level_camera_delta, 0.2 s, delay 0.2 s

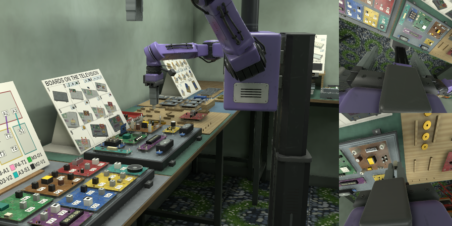R -64 338 1811, 0 100 1, 33 0 94, 13. L -106 -12 1341, 0 100 0, 13 0 99, 94. Base. Camera 1275, 0 21 98, 100 -1 0

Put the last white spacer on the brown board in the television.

R528509453499500499487 L500500500 B500500500
